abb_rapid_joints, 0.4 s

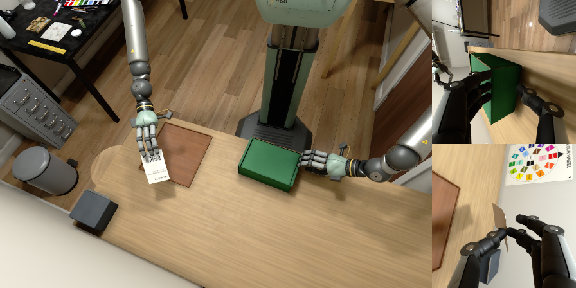R joints 66 78 -109 98 19 7 77, 621 -386 1007, 83 43 -35, 31 16 94, 0, tips 0 -4 142, 23 29 147, 0 11 145, -23 29 147. L joints 59 51 -94 82 -38 38 24, 480 147 882, -11 -83 -55, 8 55 -83, 43, tips 0 31 145, 23 -29 146, 0 -29 146, -23 -29 147. Torso joints 840. Base. Camera 915 12 1774, -43 -22 -88, -29 95 -9
T_ROB_R: MoveAbsJ [66.1,78.4,-108.7,97.5,19.3,6.8,76.7], vmax, fine, tool0;
T_ROB_R: g_MoveTo 0.0;
T_ROB_R: Set_thumb [0.0,-4.2,142.3];
T_ROB_R: Set_index [23.0,29.2,146.5];
T_ROB_R: Set_middle [0.0,10.8,145.2];
T_ROB_R: Set_ring [-23.0,29.1,146.5];
T_ROB_L: MoveAbsJ [59.2,51.0,-93.9,81.7,-38.2,38.2,23.8], vmax, fine, tool0;
T_ROB_L: g_MoveTo 42.5;
T_ROB_L: Set_thumb [0.0,31.3,144.5];
T_ROB_L: Set_index [23.0,-29.0,146.5];
T_ROB_L: Set_middle [0.0,-28.9,146.4];
T_ROB_L: Set_ring [-23.0,-28.8,146.6];
Set_torso [840.2];
Set_base [0.0,0.0,0.0];

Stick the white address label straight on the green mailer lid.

T_ROB_R: MoveAbsJ [70.4,77.2,-113.1,102.7,14.9,17.6,68.8], vmax, fine, tool0;
T_ROB_R: Set_thumb [0.0,-3.3,141.7];
T_ROB_R: Set_index [23.0,29.3,146.5];
T_ROB_R: Set_middle [0.0,8.0,144.2];
T_ROB_R: Set_ring [-23.0,29.2,146.4];
T_ROB_L: MoveAbsJ [59.1,50.6,-94.3,81.6,-38.4,36.8,23.9], vmax, fine, tool0;
T_ROB_L: g_MoveTo 27.9;
T_ROB_L: Set_thumb [0.0,30.9,144.4];
T_ROB_L: Set_index [23.0,-18.5,145.0];
T_ROB_L: Set_middle [0.0,-20.9,145.5];
T_ROB_L: Set_ring [-23.0,-21.3,145.6];
Set_torso [839.0];
Set_base [0.0,0.1,0.0];
